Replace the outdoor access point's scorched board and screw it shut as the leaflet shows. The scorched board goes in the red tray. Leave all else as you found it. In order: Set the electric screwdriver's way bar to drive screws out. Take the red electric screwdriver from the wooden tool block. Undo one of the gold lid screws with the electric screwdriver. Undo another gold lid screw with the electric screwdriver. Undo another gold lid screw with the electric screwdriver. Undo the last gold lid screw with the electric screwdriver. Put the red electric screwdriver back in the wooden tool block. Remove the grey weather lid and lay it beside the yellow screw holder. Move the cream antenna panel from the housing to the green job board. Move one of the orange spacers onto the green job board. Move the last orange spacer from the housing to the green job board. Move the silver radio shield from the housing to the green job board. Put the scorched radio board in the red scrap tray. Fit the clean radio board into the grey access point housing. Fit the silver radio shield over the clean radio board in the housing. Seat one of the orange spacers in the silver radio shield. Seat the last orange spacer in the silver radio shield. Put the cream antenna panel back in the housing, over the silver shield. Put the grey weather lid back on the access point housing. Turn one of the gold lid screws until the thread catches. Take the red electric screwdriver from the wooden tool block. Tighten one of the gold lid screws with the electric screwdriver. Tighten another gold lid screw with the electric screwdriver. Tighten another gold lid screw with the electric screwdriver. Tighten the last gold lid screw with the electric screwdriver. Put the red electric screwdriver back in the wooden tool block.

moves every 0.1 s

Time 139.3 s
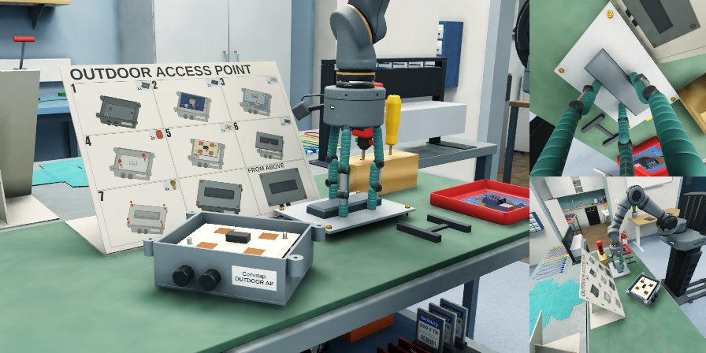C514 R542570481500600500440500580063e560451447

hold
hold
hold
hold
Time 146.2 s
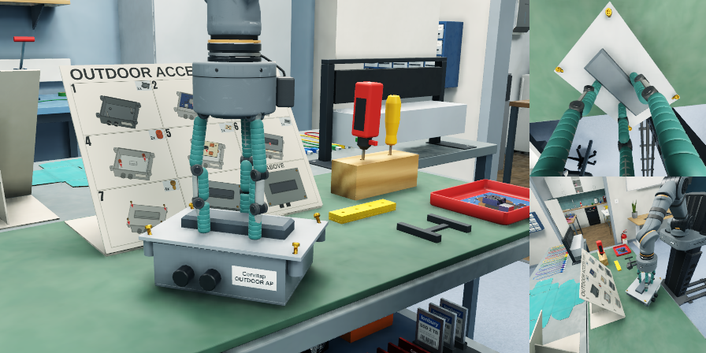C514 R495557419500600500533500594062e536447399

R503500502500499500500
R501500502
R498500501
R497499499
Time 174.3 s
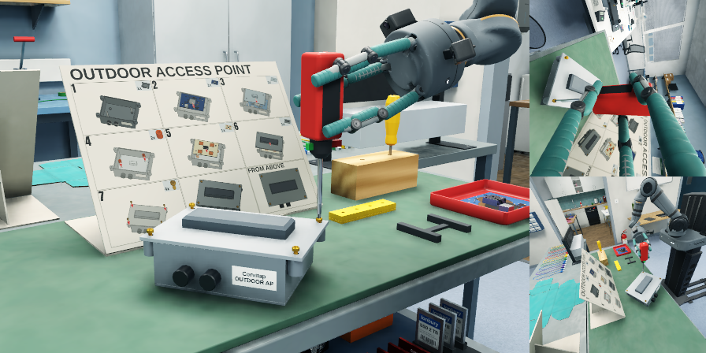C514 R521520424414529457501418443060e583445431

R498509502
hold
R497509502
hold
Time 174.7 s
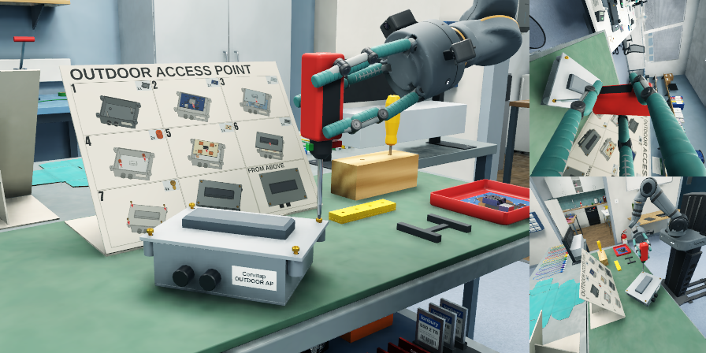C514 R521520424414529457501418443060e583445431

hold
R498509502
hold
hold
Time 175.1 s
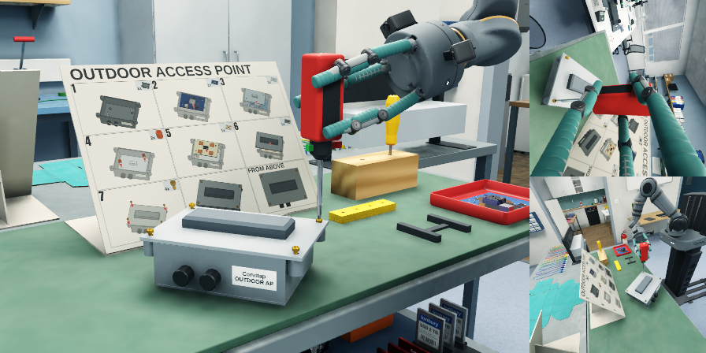C514 R521520424414529457501418443060e583445431

hold
hold
hold
hold
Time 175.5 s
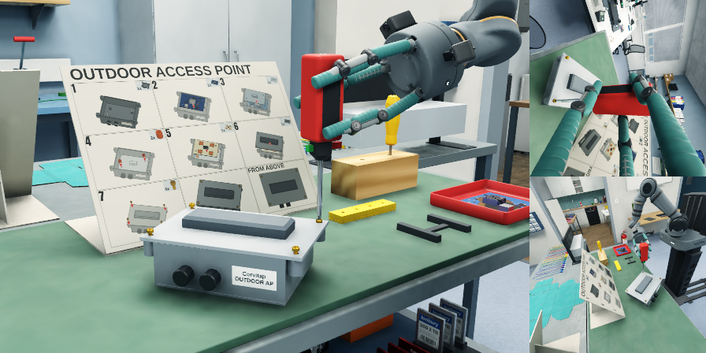C514 R521520424415529457501418443060e583445432

hold
R498508502
hold
hold
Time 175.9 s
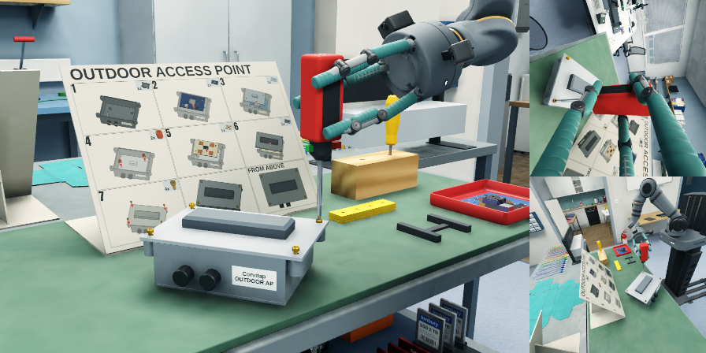C514 R521520424415529456502418443060e583446432

hold
hold
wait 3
R497504503
R498501502499502498500
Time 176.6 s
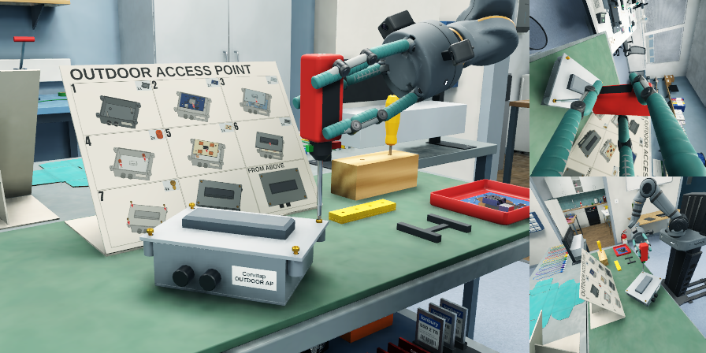C514 R521520424415529456501418443060e583445432

R499501502499497498500e496501499
R500499501500492499500
R501491500500493499500
R500482499
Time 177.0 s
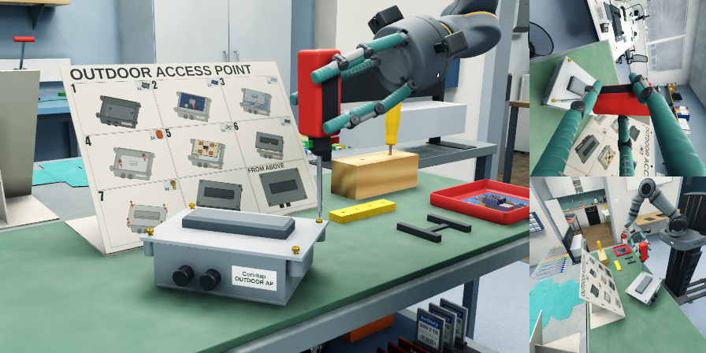C514 R521518425420531448504417444059e581445432

R498482489501501501500
R494487477500503502500
R490493466499504501500
R487498458499503501500
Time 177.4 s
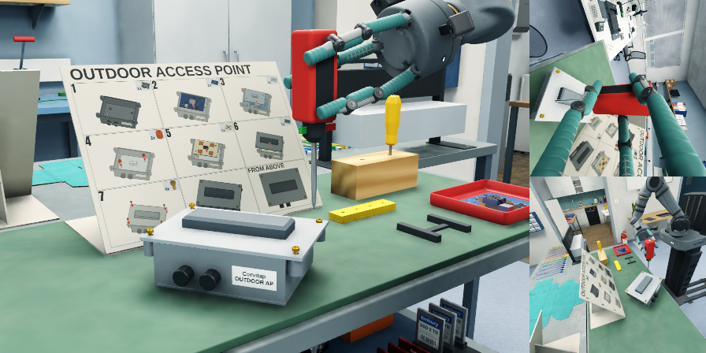C514 R517513413417530453502417444059e580439422

R486500454500503501500e496495463
R487501457500504500500e497498460
R492505468e498502474
R496509482500501500500e499507489
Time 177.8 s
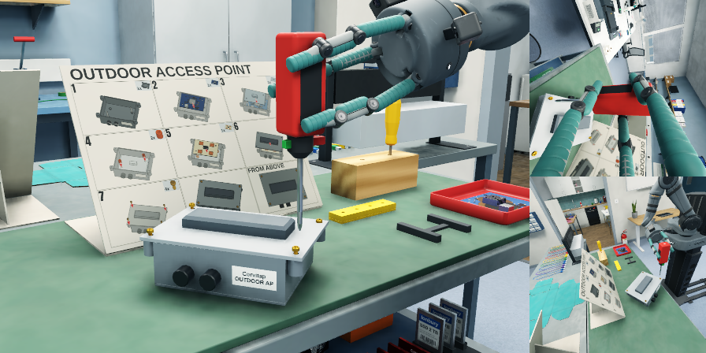C514 R512515397415529457500417444059e579438408

R498507495e499506498
R500503499e500502499
Re500500500
hold
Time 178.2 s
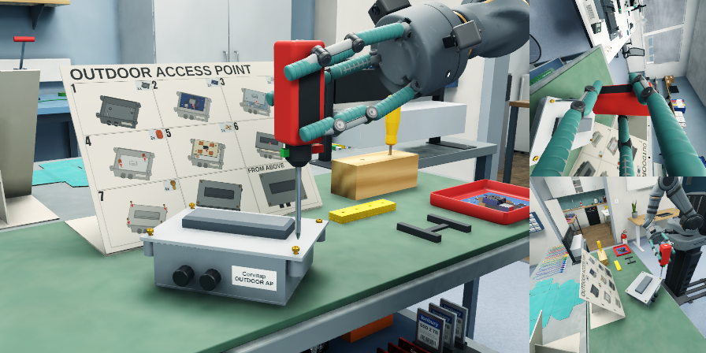C514 R512516396415529457500417444059e578440407

hold
hold
R499503501
R499506502e500506501
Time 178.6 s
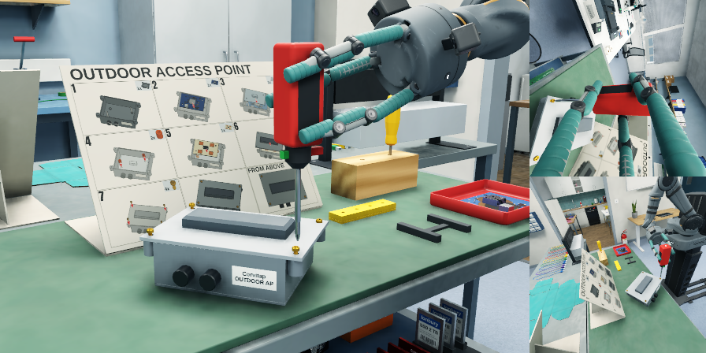C514 R511517396415529457500417444059e578440408

R500507502e501508501
R501507500e501507501
R500507500500501500500
R500508501
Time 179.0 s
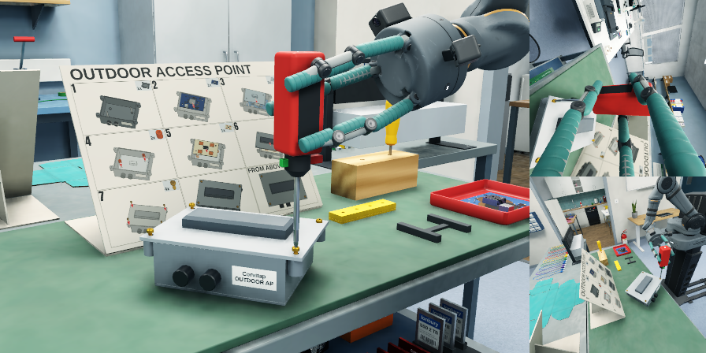C514 R512519396414527457502417444059e578443409

hold
R498509502
hold
hold
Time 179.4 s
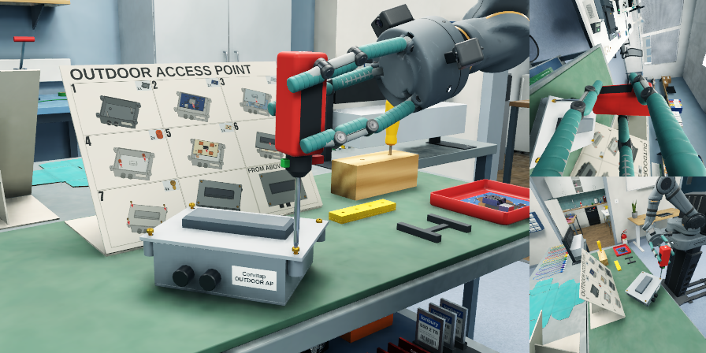C514 R512519396414527457503417444059e578444410

R497509502
hold
hold
R497509502
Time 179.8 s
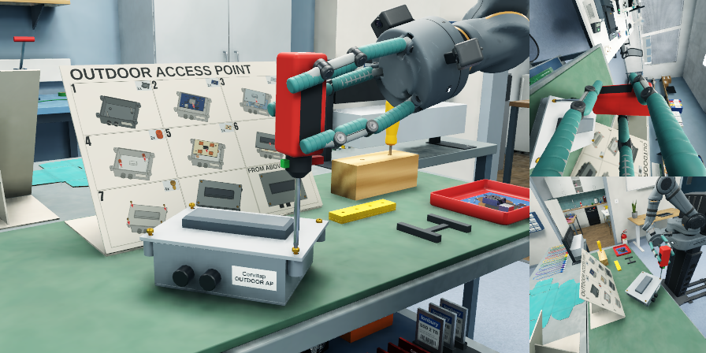C514 R512520396414527457503417444059e578444409

hold
R497509502
hold
R498509502
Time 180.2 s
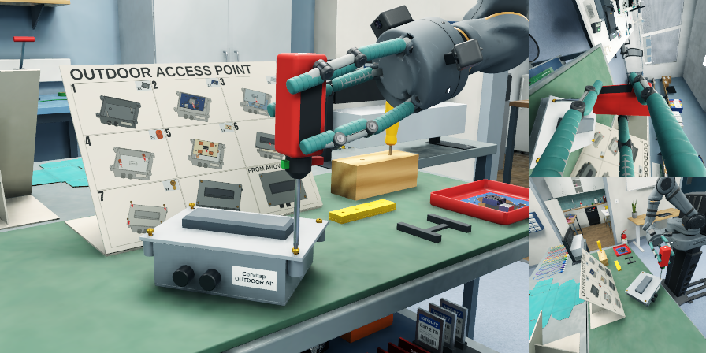C514 R512520396414527457503417444059e578444410

hold
R497509502
R497509502
hold
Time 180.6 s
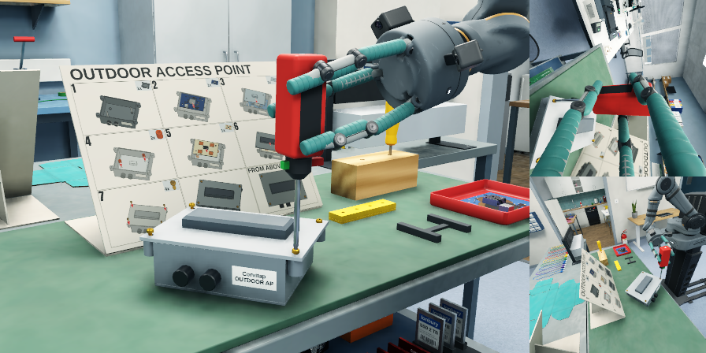C514 R512520396414527457503417444059e578444410

R497509502
hold
R497509502
hold
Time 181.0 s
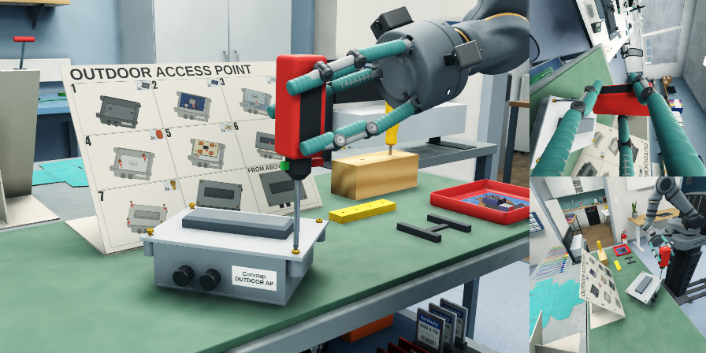C514 R512520396414527457502417444059e578444410

hold
hold
hold
R498508502
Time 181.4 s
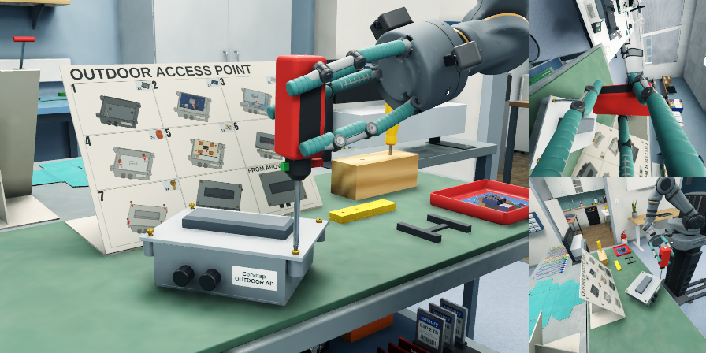C514 R512520396414527457502417444060e578444410

hold
hold
hold
hold
